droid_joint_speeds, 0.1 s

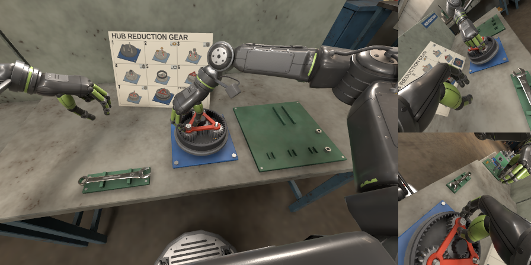R joints 99 32 -100 92 126 -60 -52, 450 -34 105, 0 -1 -100, -20 98 -1, 25, tips 15 27 124, 24 67 125, 7 68 125, -10 40 66, -21 39 59. L joints 60 54 -34 98 103 -82 -33, 479 222 170, 6 -17 -98, -34 93 -18, 26, tips 15 -27 124, 23 -67 126, 6 -67 125, -10 -40 66, -21 -39 59. Torso joints 355. Base. Head -9 50. Camera 99 -11 489, 63 -10 -77, -16 -99 0

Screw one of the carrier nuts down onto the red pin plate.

[-0.05, -0.70, 0.05, -1.03, 0.40, -1.43, -1.92, 0.73, 0.000, 0.000, 0.000, 0.000, 0.000, 0.000, 0.000, 0.000, 0.000, 0.000, 0.000, 0.000, 0.000, 0.000, 0.000, 0.02, 0.00, 0.00, 0.00, 0.01, -0.02, 0.02, 0.73, 0.000, 0.000, 0.000, 0.000, 0.000, 0.000, 0.000, 0.000, 0.000, 0.000, 0.000, 0.000, 0.000, 0.000, 0.000, -0.010, 0.000, 0.000, 0.00, 0.00, 0.00]
